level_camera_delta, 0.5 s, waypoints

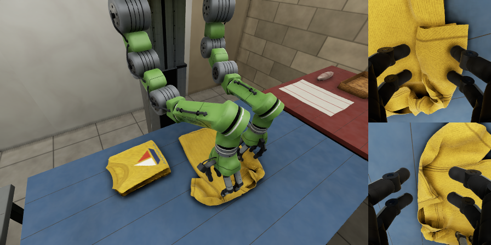R 135 510 273, 7 99 -12, -50 14 85, 46, tips 18 -31 147, 18 31 147, -18 31 147, -18 -31 146. L 284 572 438, 0 100 0, 98 0 22, 48, tips 18 32 147, 18 -32 147, -18 -32 146, -18 32 146. Base. Camera 612, 2 67 74, 100 -2 0

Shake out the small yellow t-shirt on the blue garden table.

R506502503500500500499t500500500i500500500m500500500r500500500 L498519499501499500499i500500500m500500500r500500500
